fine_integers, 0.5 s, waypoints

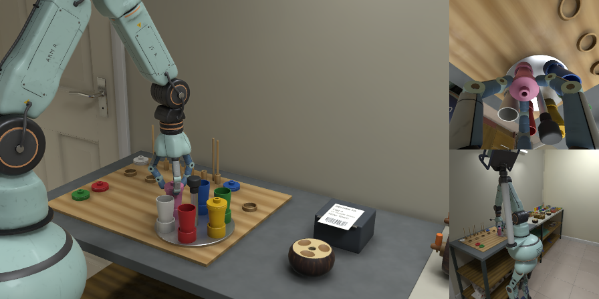R 385 -104 106, 1 0 -100, 31 -95 0, 43, tips 0 -29 145, 26 15 145, -26 15 145. Base. Camera -617 -914 683, 79 51 -35, 55 -84 1
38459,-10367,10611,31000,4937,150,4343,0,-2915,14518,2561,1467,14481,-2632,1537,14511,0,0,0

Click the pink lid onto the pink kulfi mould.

38464,-10305,10479,31009,4950,143,5048,0,-3262,14538,2832,1629,14517,-2928,1670,14544,4,2,0
